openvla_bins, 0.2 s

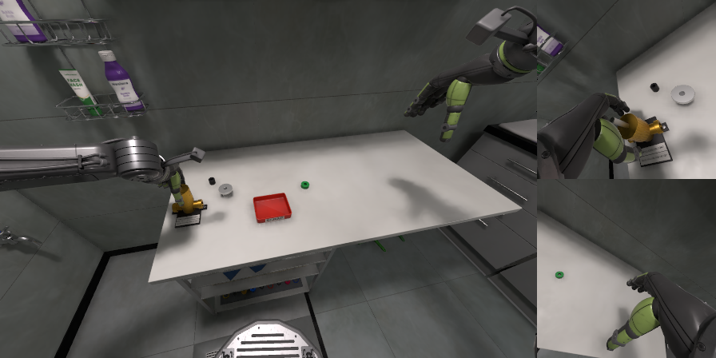R 355 -126 401, 0 73 69, -2 -69 73, 96, tips 15 -12 123, 21 106 124, 4 106 125, -13 107 122, -28 104 102. L -265 38 537, -1 73 68, 37 64 -68, 69, tips 15 -5 124, 24 -88 125, 7 -89 125, -10 -40 65, -21 -39 59. Camera 493, 0 -72 -69

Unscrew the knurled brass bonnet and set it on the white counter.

128 128 128 128 128 128 255 128 128 128 128 128 128 128 128 128 128 128 128 128 128 128 128 128 128 127 181 177 182 128 128 128 128 128 128 128 128 128 128 128 128 128 128 128
